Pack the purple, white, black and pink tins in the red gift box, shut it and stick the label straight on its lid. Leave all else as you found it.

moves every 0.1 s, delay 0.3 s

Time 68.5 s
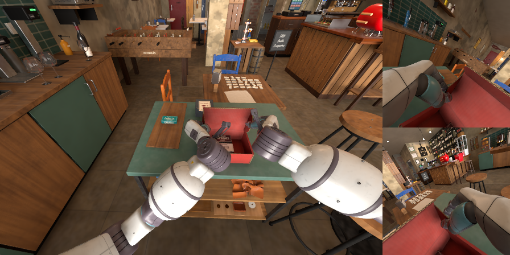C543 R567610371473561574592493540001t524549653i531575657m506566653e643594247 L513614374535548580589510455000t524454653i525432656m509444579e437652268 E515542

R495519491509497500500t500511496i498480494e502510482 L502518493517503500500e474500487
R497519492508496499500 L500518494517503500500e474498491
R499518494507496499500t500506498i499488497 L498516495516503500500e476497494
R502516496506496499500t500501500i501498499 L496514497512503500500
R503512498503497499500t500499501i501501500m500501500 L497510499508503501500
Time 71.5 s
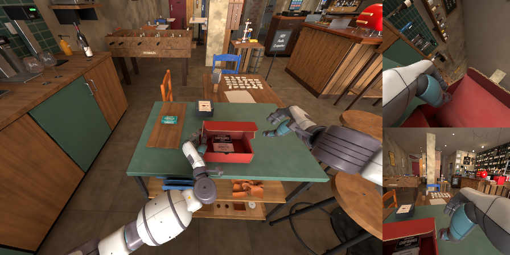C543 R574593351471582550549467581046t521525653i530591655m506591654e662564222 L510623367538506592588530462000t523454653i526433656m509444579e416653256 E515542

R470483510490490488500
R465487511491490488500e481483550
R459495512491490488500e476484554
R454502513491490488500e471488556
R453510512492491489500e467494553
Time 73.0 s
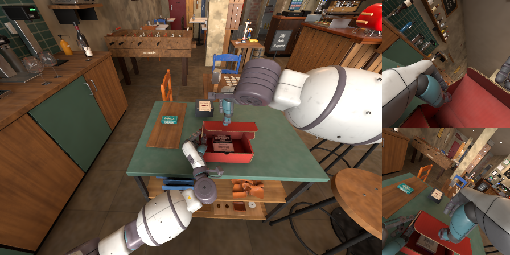C543 R532589360501599514503486599046t521525653i530591655m506591654e636551278 L510623367538506592587530462000t523454653i526433656m509444579e416653256 E515542

R501518503503501500500
R501518504502501500500e500509498
R500519504503500500500t500501500i500499500m500499500e501509497
R500518505505500500500t500502500
R501519505506500500500t500504500i500498500m500498500
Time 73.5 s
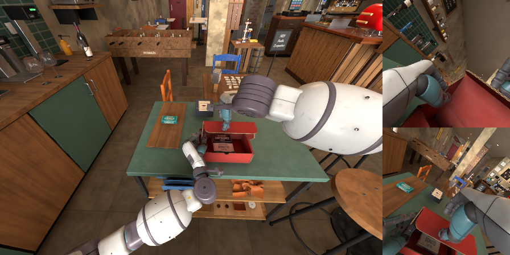C543 R532596361501598517504482598047t521524653i530591655m506591654e637556276 L510623367538506592587530462000t523454653i526433656m509444579e416653256 E515542

R501516508506500500500m500499500
R501515509505500500500t501507499i500496499m500499499
R500510507t501510498i500494499m500497499
R500505504502500500500t501506499i500496499m500498500
Ri500499500
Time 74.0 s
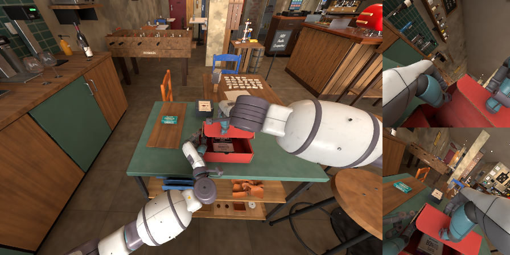C543 R532605364501597526504474597043t521526653i530589655m506589654e637562275 L510623367538506592587530462000t523454653i526433656m509444579e416653256 E515542

hold
Lt496492497i501513496
Lt498497499i500504499
L500502500t500501500i501500500
L500502499i501499500
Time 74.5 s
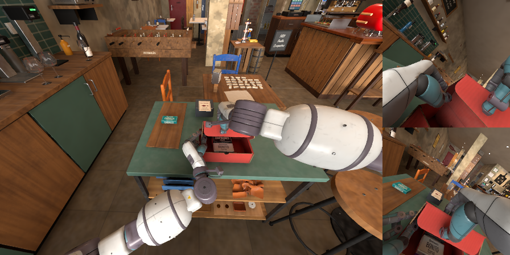C543 R532606365501596528504472596037t521529653i530585654m506587654e637564275 L510623367538506592587530462000t523454653i526433656m509444579e416653256 E515542

Rt501503500m500501500 L499502496i500499500
Rt501502500i500501500 L497501489t499500500i499498500
R501502500 L494500481t499502500i499492501
R501505497504500499500t501501500 L490499475500501501500t499506499i499489498m500501504e483499485
R500508493507500499500t500499500i500501500m500499500 L484497473500502502500t499509499i498481500m500502508e474495486
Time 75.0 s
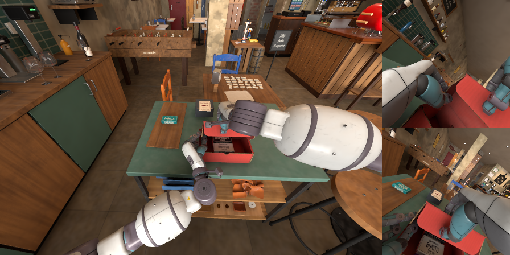C543 R532606365501596528504472596037t521529653i530585654m506588654e637564274 L510623366538506592587530462000t523457654i526433656m509444579e416653255 E515542

R500514488511500499500 L472492478500505506500t499510499i498487498m500502509e454486490
R499517485515500499500i500501500 L462486486500508510500t499505500i498494500m500500507e435474496
R499521484515500499500t500502500i500499500 L459484494499511512500t500501500m500500506e427464502
R499522485514500499500t501506500i500497500 L463485498499511513500t500498500m500500503e429458507
R500523486512500500500 L472488504500511513500m500500502
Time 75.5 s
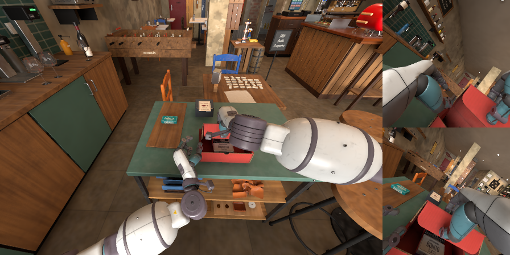C543 R532609362502592539503461592039t521528653i530588654m506588654e638568271 L500621354543509590583535457015t522467653i524417655m509446588e403650248 E515542

R500523488509500500500e501520487 L481491508499511513500t500499500
R500521490501500500500 L488493512499511513500m500500501
R500517493493500500500t500503499 L491494514499512513500
R500512496486500500500t500501500i500499500 L492495515499512514500
R500506499483500501500t499500500i500501500m500501500 L492495515499511514500
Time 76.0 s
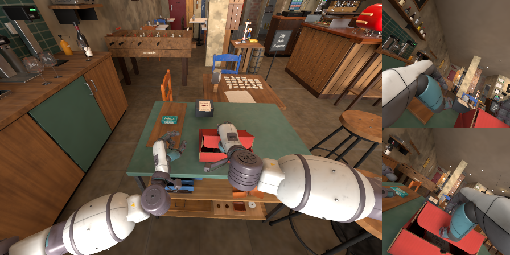C543 R532619355502582558503442582038t521529653i530588655m506588654e640581263 L486615354557523579562552441014t522466653i523417655m509446592e369629252 E515542

R500503499482500501500t500499500e498482512 L493495515499511513500
R500504498484500501500t500499500i500501500 L493495514499512513500
R500510496488500500500t500499500i500501500 L493495513499511512500
R500517494493500500500t500498500i500503500m500501500 L494496512499510511500e482460514
R500521494496500501500t500494500i500505500m500504500 L495496509499508509500e488469511
